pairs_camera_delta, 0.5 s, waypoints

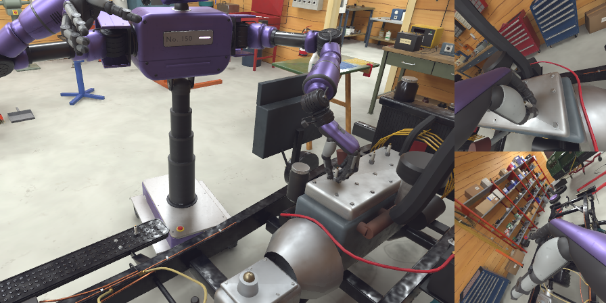R -365 -394 1084, 78 53 -33, -60 48 -64, 168, tips 26 -19 216, 37 182 218, 7 183 219, -22 184 213, -49 181 180. L 465 105 1490, -7 89 45, -91 -24 33, 11, tips 26 -63 217, 36 -99 218, 7 -100 219, -22 -95 213, -48 -98 191. Camera 1677, 5 -88 -47

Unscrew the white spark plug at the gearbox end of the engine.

R: position x=+1 y=+1 z=+1 rotation rx=+0.0 ry=-0.2 rz=-0.2 thumb thumb_x=+0 thumb_y=+0 thumb_z=+0 index index_x=+0 index_y=+0 index_z=+0 middle middle_x=+0 middle_y=+0 middle_z=+0 ring ring_x=+0 ring_y=+0 ring_z=+0 | L: position x=+4 y=+1 z=-1 rotation rx=+4.5 ry=-44.6 rz=-24.4 grip=-11 thumb thumb_x=+4 thumb_y=-21 thumb_z=-7 index index_x=+0 index_y=+9 index_z=-2 middle middle_x=+1 middle_y=+8 middle_z=-3 ring ring_x=+0 ring_y=-1 ring_z=+0 little little_x=+0 little_y=-1 little_z=+0
